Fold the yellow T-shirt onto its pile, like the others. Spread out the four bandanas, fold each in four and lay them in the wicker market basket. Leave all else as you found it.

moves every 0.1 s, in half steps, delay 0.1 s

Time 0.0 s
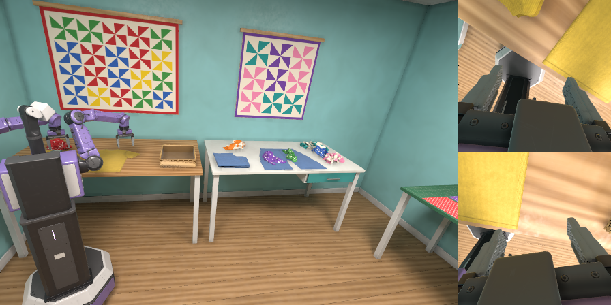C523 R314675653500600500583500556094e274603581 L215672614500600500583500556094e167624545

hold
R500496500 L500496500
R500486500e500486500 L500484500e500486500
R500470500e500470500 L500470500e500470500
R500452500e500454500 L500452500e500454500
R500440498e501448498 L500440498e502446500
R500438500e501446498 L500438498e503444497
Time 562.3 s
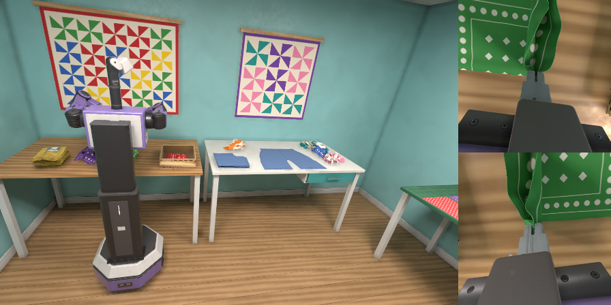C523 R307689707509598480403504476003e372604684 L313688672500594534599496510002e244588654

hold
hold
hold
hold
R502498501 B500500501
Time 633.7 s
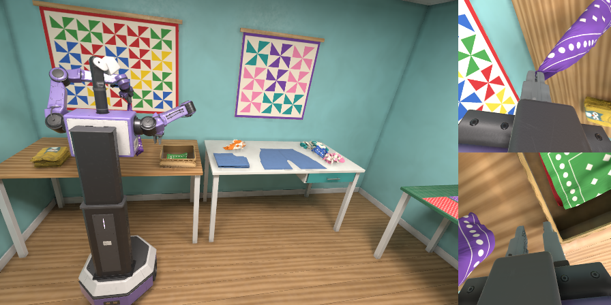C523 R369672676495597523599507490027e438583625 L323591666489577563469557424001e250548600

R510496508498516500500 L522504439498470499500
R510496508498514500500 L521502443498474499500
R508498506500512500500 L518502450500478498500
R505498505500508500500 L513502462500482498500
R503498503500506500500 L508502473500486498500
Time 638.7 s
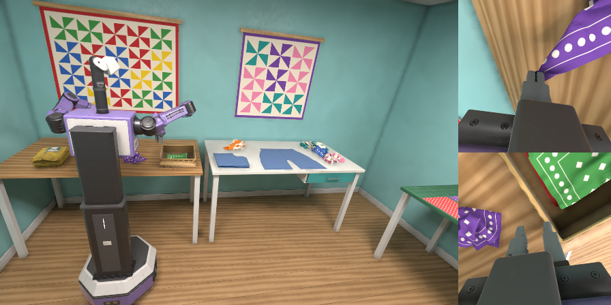C523 R372672678498597522597507477027e438583625 L281677703480581555486554417001e239588624

L439548520498510500500
L442542517497512503500
L450534513497512503500
L461524510499510502500
L473516507500508500500
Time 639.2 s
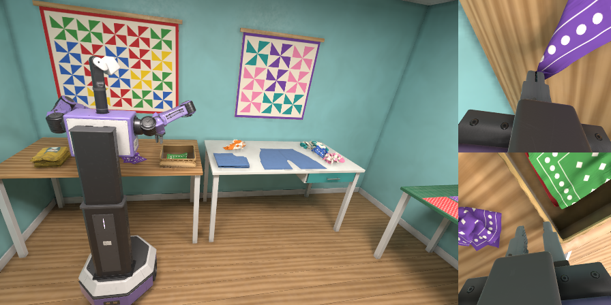C523 R372672678498597522597507477027e438583625 L268687708483582555478551417001e233595623

L484510504500506500500
L492504500
hold
hold
hold
hold
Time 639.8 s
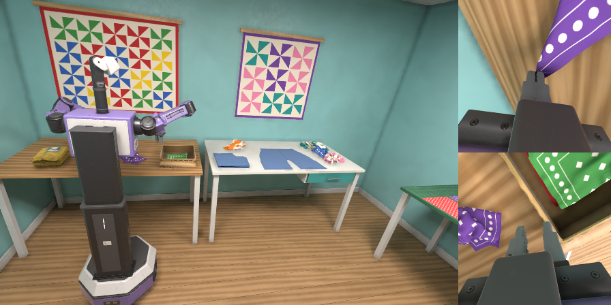C523 R372672678498597522597507477027e438583625 L266688708485582555476551418001e231596622

hold
R496500499500506500500
R489502499498512500500
R481504497498518500500 L500500500500502500500
R474504494498524500500 L498500500
R467506492499532502500 L496500501500502498500
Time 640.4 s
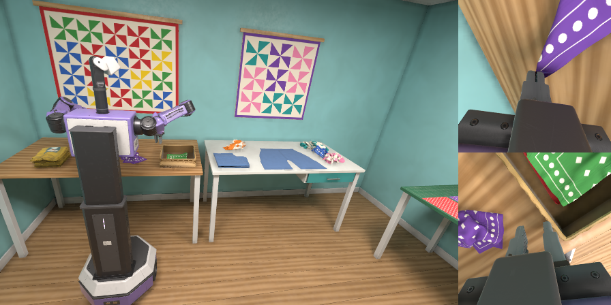C523 R370672677500598521595507470027e436582627 L266688708485582556476551418001e231596622

R461508491497538503500 L496500501500502498500
R456512490497542503500 L496498501500504498500
R454514491497544503500 L498498500500504498500
R454514491497544503500 L496498501500504498500
R452514491497544505500 L496500501500504498500
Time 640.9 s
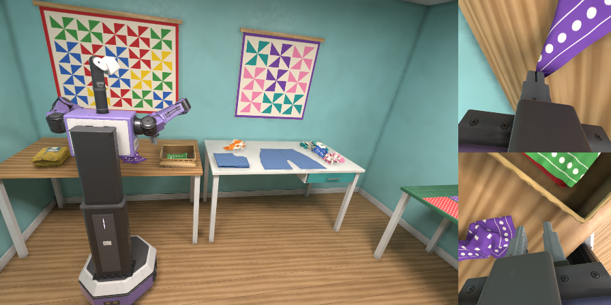C523 R361674675504598519582508443027e428581634 L265688708488582556474551418001e230596622

R452516491497542505500 L496500501500504498500
R452518490497542505500 L498500500500504498500
R450518490497542503500 L498498500500504498500
R450520490497544503500 L496498501500504498500
R450520490497544503500 L494498500
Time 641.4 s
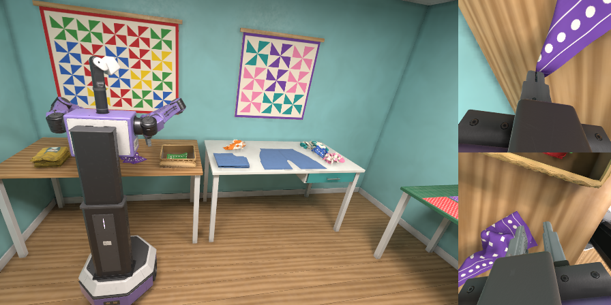C523 R350678673507599514558508419027e418583641 L264688708491583556472552419001e229596621

R448520490497542503500 L494500500499502496500
R448520490497542503500 L496500499499504496500
R448522490499544504500 L496500501
R448524490499544504500 L496498501500504498500
R446524491501542504500 L494498501500504498500
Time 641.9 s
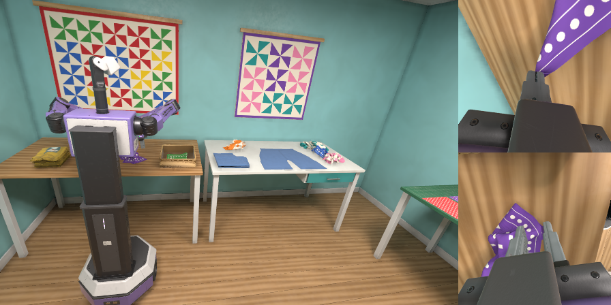C523 R338683671509599509525507403027e404589648 L263687709494583556471552419001e227596620

R444526491501542504500 L496498499500506498500
R442528490501542504500 L494498500499506496500
R442530490501544504500
R442532490501544504500 L494500501499504496500
R442534492501544504500 L494500501500504498500
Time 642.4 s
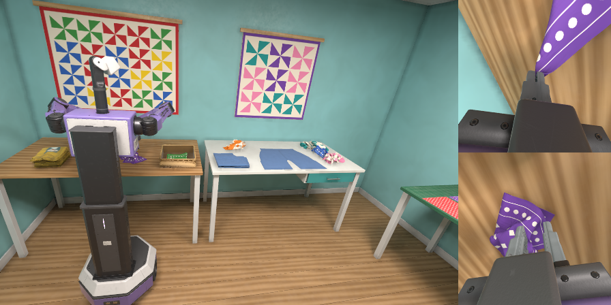C523 R326689669509599507495507400027e395594651 L262687709498583555470552420001e225597619

R440536492501542504500 L494500501499504496500
R438536493501542504500 L494498500499504496500
R438538491501542504500 L494498500499506496500
R438540491501544504500 L494498500
R438540491501544504500 L494498500500504498500
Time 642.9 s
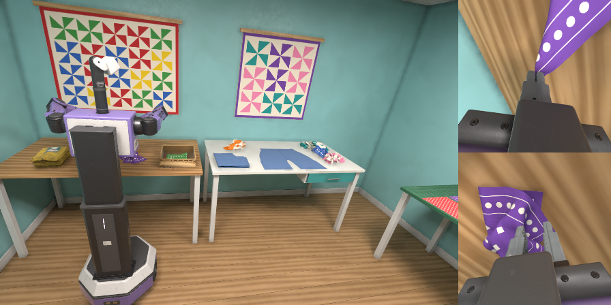C523 R312698667508600504460507409027e380604652 L261687709502584555468552421001e223597617

R444538491501538504500 L494500500500504498500
R450532492501532504500 L494500500500504498500
R462524495501524504500 L496500499500504498500
R472518497500518502500
R485510498
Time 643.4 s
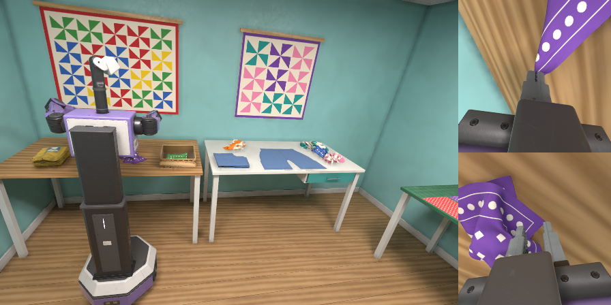C523 R302705666507600502440506420027e372611651 L259687709505584554467553422001e221598616

hold
hold
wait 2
R500504500502502501500
R498510500502504501500
R498518500502504501500
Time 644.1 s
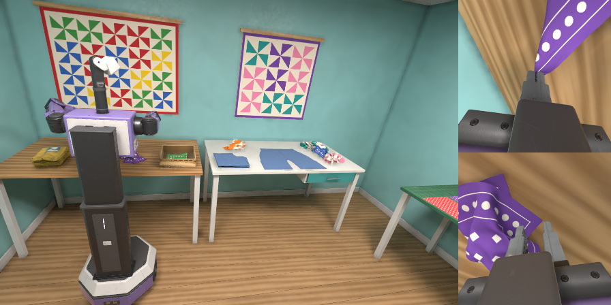C523 R300706666507600502437506422027e370613650 L259687709505584554467553422001e221598616

R496524501501504504500
R496532501501506504500
R497536503503508505500
R499536502503506503500
R500532500
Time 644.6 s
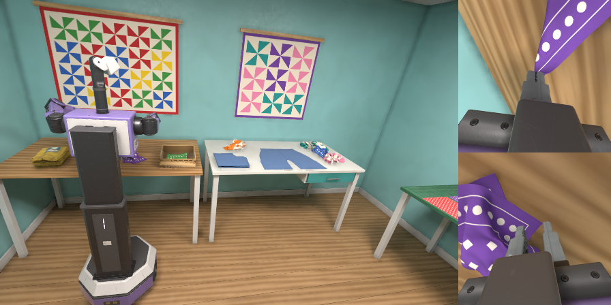C523 R300711666505600503434506425027e370616650 L259687709505584554467553422001e221598616

R500524500
R500518500
hold
hold
hold
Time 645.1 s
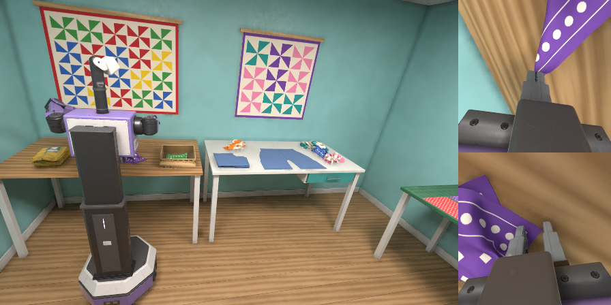C523 R300717666504600504433506426027e369620649 L259687709505584554467553422001e221598616

hold
R500504500
R500506500
R500508500
R500508500500500500497
R500508500500500500509
R502510500
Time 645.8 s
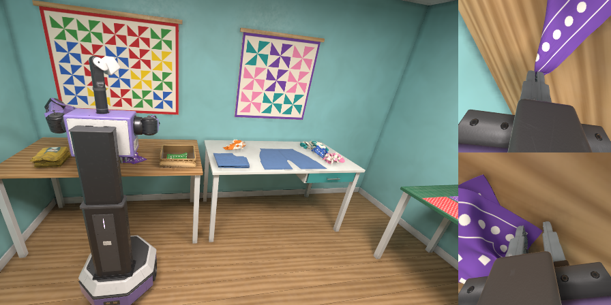C523 R300717667504600504433506426024e369621649 L259687709505584554467553422001e221598616

R500508498
R500508498500500500497
R502508500
R505506503502500500493
R505506505
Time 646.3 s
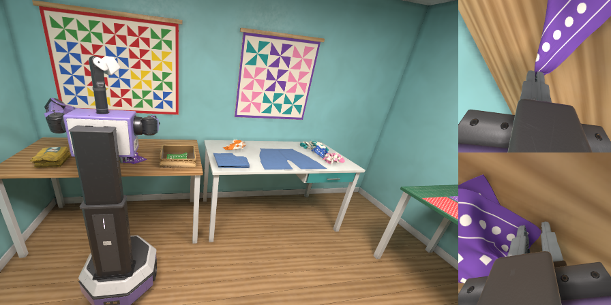C523 R300717667504600504433506426022e369621649 L259687709505584554467553422001e221598616

R505506505501502498497
R506506507
R505506505501500498497
R506506507500500500500
R505506505497500503495
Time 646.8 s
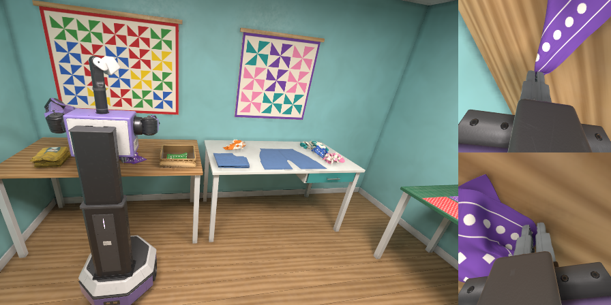C523 R300717667505600505432507427009e368620649 L259687709505584554467553422001e221598616

R508506506495500505495
R508506506493500506500
hold
R505508503497500503500
hold
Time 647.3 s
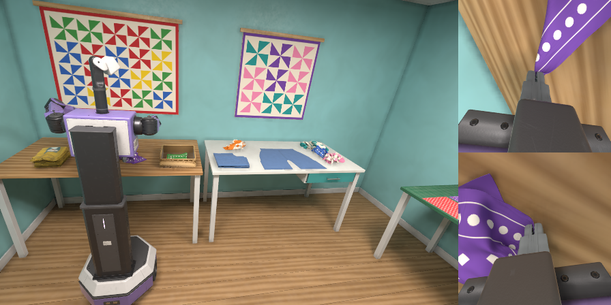C523 R301717668501600502432503426002e371621649 L259687709505584554467553422001e221598616

hold
hold
R504496501500496498500 L499496502498502499500
R506484499501492498500 L496490501
R507466496503484495500 L494480500495504497500
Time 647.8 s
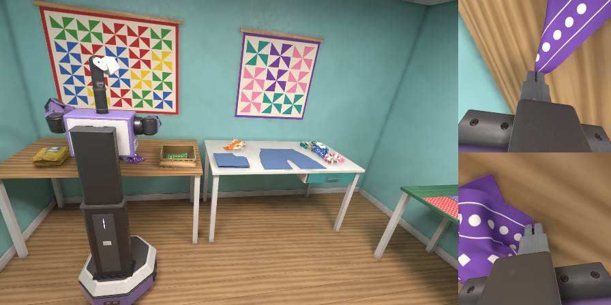C523 R302717668502600502434503425002e372620649 L259686709506584554466552422001e221597616

R509446494505478495500 L493472496495504497500
R513426495509472494500 L490460492493506496500
R516414498509466494500 L489454490492508494500
R520412505511462493500 L488448493493508496500
R523412511509460496500 L490446492495506497500
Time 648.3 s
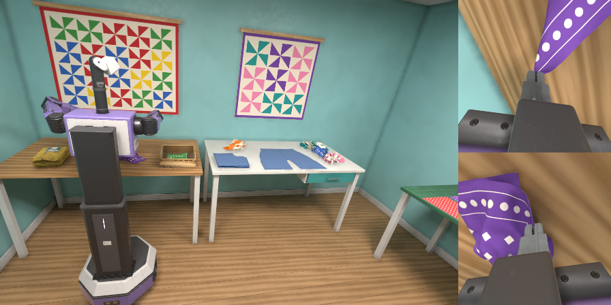C523 R304701668504599509452510413002e375607652 L257678707511586549464550421001e217594612

R529416517512458497500 L488446493495506497500
R533416523510458498500 L489444490495506497500
R538418528510458498500 L489444490496506499500
R541420531510458498500 L489442490496506499500
R542422535512458499500 L489444490496506499500
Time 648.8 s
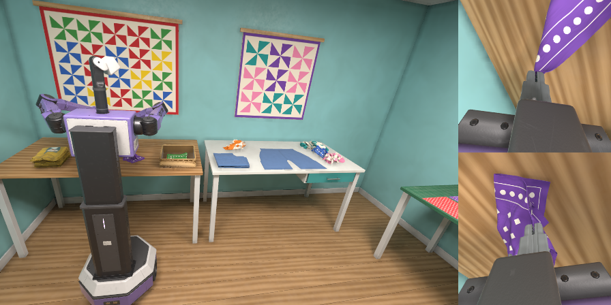C523 R312683673502598518482518403002e386593651 L254666705514588546462548421001e214590608

R540424537512458499500 L490442492496506499500
R539424540512458499500 L492444492496506499500
R537424540510458498500 L492442492496504499500
R533424541510458498500 L492444492496504499500
R527424543510460499500 L492444494496506499500
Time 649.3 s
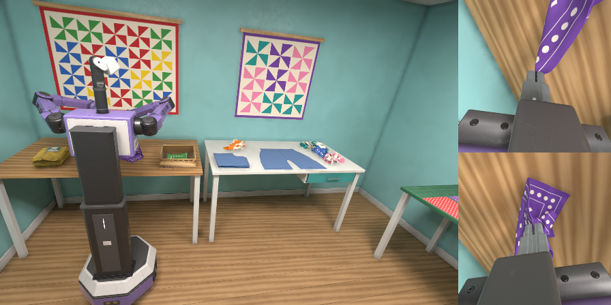C523 R320667680496596526511526404002e397584648 L252654704517589543459546421001e212586605

R522424544510458499500 L491444496496506499500
R516422546507458502500 L491444498496506499500
R513422550507458502500 L491444498496506499500
R510422555505460505500 L494446500496508499500
R507426560505460503500 L494446500496508501500
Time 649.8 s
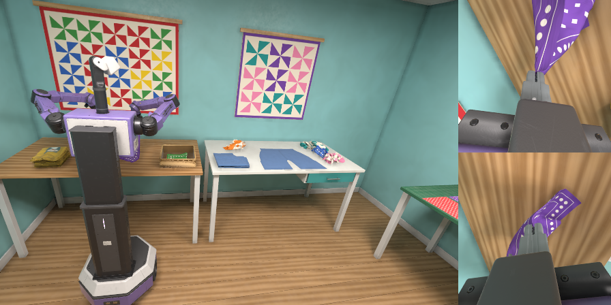C523 R324650691486595529540533414002e406578644 L251642703519590539456544422001e212582603

R504428563505460503500 L494448501496508501500
R500432564505462503500 L492450502496506501500
R498434566505462503500 L494452501496506499500
R497436569505464505500 L494452501498506499500
R495438569505464505500 L495454503498506500500
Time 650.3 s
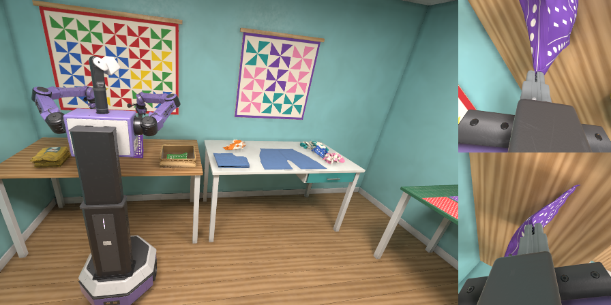C523 R324635705475593527562536430002e408577643 L249630703521591536452542423001e214579603

R495444561505468503500 L497460503498506500500
R493454553505472503500 L497466503498506500500
R494466541502478501500 L499474502
R495476530502484501500 L499482502498502500500
R496486517 L498488500
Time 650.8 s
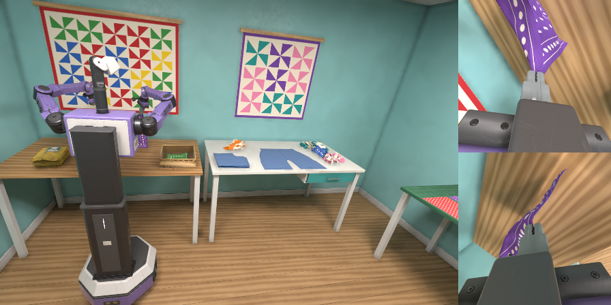C523 R323624717468592523575540446002e401578645 L248623704523591534449541424001e216576604

hold
hold
hold
hold
hold
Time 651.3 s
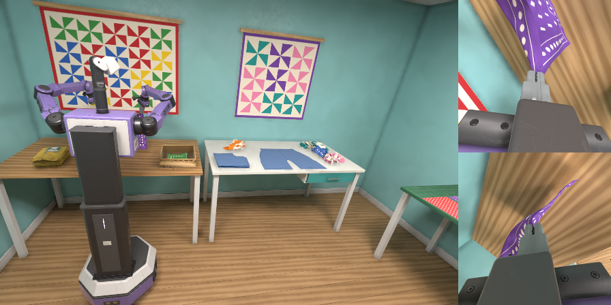C523 R323623718467592522576540449002e399579646 L248622704523592533449540424001e217576604

hold
hold
hold
hold
hold
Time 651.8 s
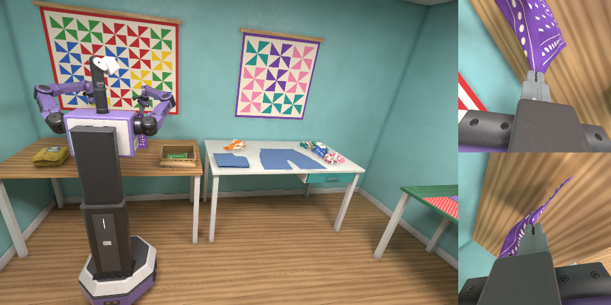C523 R323623718467592522576540448002e399579646 L248622704523592533449540424001e217576604

hold
hold
hold
hold
hold
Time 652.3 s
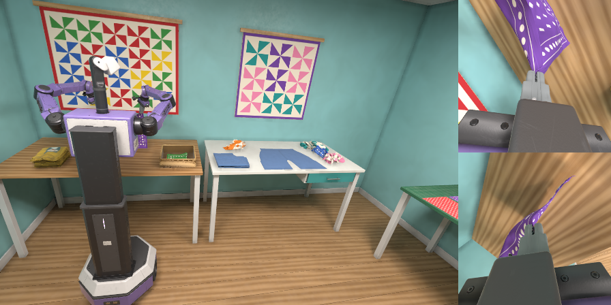C523 R323623718467592522576540448002e399579646 L248622704523592533449540424001e217576604

hold
hold
hold
hold
hold
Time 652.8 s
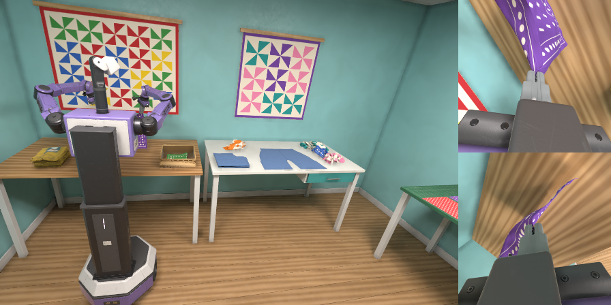C523 R323623718467592522576540448002e399579646 L248622704523592533449540424001e217576604

hold
hold
hold
hold
hold
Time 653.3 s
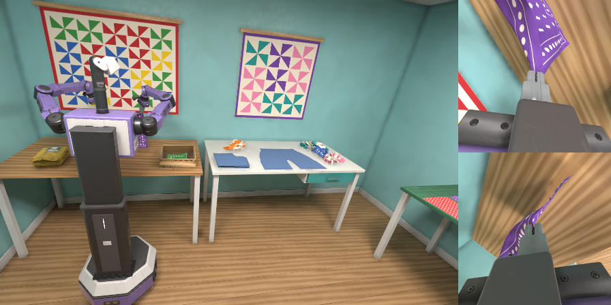C523 R323623718467592522576540448002e399579646 L248622704523592533449540424001e217576604

hold
hold
hold
hold
hold
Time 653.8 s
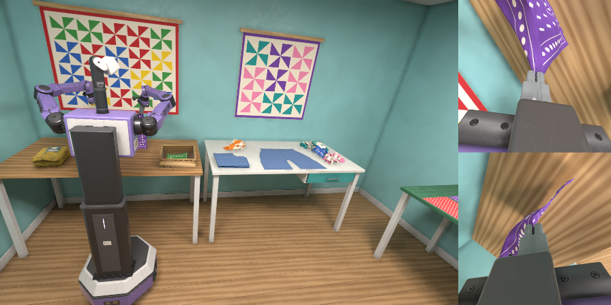C523 R323623718467592522576540448002e399579646 L248622704523592533449540424001e217576604

hold
hold
hold
hold
hold
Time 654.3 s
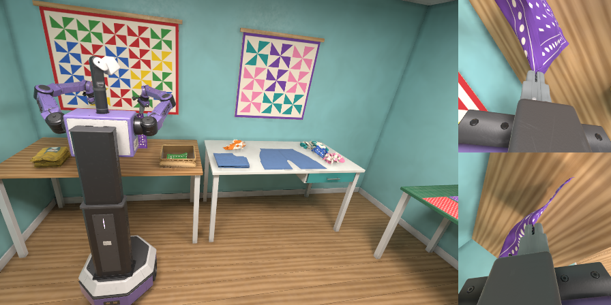C523 R323623718467592522576540448002e399579646 L248622704523592533449540424001e217576604

R500498502 L500502502
R501500506 L497502505
R502502510 L496504509
R501504512 L495504512
R502502514 L495504512
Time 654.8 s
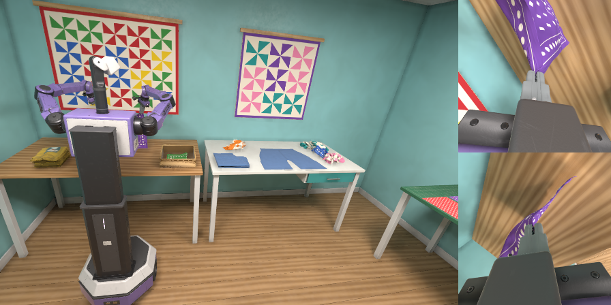C523 R323623720467592522576540448002e398579646 L248622705523592533449540424001e217576605

R502502514502500501500 L492504510502500500500
R503502514 L492504510
R501502512 L494504510
R501502512 L495504512
R501502512 L495504512
